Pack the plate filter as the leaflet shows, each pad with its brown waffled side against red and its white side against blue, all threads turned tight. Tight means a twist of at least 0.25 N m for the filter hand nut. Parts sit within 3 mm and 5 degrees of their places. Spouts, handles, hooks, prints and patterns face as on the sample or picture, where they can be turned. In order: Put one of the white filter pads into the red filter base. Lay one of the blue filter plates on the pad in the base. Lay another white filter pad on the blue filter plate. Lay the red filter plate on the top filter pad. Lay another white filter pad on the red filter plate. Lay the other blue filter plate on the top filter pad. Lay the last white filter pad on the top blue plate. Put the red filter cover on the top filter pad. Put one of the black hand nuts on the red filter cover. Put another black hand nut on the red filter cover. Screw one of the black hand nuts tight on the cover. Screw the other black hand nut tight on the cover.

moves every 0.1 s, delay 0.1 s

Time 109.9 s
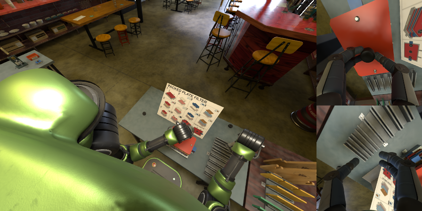C557 R622672291500600500406500467046t500468645i512530647m488531647e563656220 L546684305496600498580504560022t500518644i512479646m488479646e457656269

L499510499t500501500i500499500m500499500
Lt500502500i500498500m500498500
L499501499t500503500i500497500m500497500
Lt500503500i500497500m500496500
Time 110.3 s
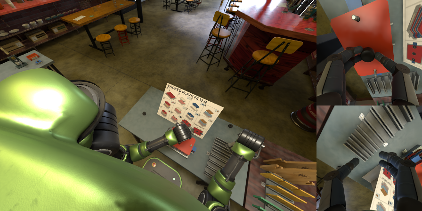C557 R622672291500600500406500467046t500468645i512530647m488531647e563656221 L546687305495600497580506560027t500521644i512476647m488476647e456656269

Lt500507501i500495500m500495500
Li500497500m500497500
Lt500505501
R501498502501500499500 L499498500
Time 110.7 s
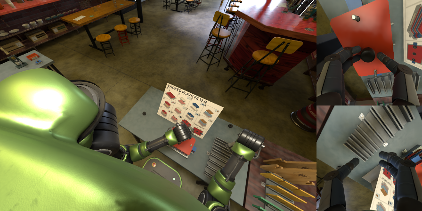C557 R622672291500600500406500467046t500468645i512530647m488531647e563656221 L546687305495600497580506560038t500527645i512472647m488472647e456656269

R505497507503499497500 L499494500
R513497517505497495500 L499487499
R522498529508496493500 L499479499
R533500542509495492500 L491475507501496498500t500504500i500497500m500497500
